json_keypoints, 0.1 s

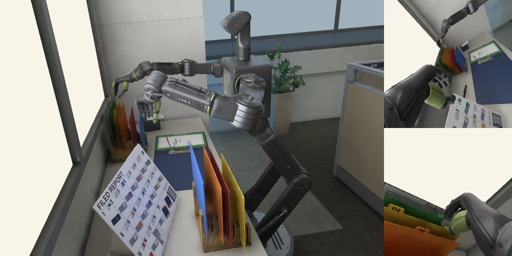R 670 -274 344, 43 4 -90, 90 -10 42, 13, tips 15 33 124, 21 60 126, 4 61 126, -13 61 121, -27 63 109. L 441 274 392, 9 -23 -97, -34 91 -25, 29, tips 15 -25 124, 21 -69 125, 4 -69 125, -12 -70 122, -27 -72 109. Base. Camera 346 1351 775, -4 -92 -38, -99 8 -7
{"right": {"points": [618.5, -279.3, 452.4, 655.4, -272.4, 337.2, 685.0, -275.7, 351.2], "thumb": [15.2, 32.7, 124.0], "index": [21.3, 60.4, 125.5], "middle": [3.8, 60.7, 125.6], "ring": [-12.9, 61.3, 121.4], "little": [-27.0, 62.8, 109.4]}, "left": {"points": [430.2, 302.0, 507.9, 432.7, 296.4, 385.6, 449.2, 251.7, 397.9], "thumb": [14.8, -24.7, 124.5], "index": [21.0, -69.0, 125.4], "middle": [4.1, -69.1, 125.2], "ring": [-12.4, -69.6, 121.7], "little": [-27.3, -71.6, 109.3]}, "base": [0.0, 0.0, 0.000]}

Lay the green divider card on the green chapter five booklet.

{"right": {"points": [644.2, -272.4, 461.3, 682.7, -269.2, 346.5, 712.1, -268.3, 361.1], "thumb": [15.0, 32.7, 123.9], "index": [21.3, 60.2, 125.5], "ring": [-12.9, 61.2, 121.4], "little": [-27.1, 63.2, 109.4]}, "left": {"points": [430.3, 301.9, 508.0, 432.9, 296.1, 385.7, 449.3, 251.7, 397.9], "thumb": [14.8, -24.8, 124.5], "index": [20.9, -68.1, 125.6], "middle": [4.1, -69.4, 125.2], "ring": [-12.4, -70.3, 121.7], "little": [-27.2, -71.4, 109.3]}, "base": [0.0, -0.1, 0.000]}
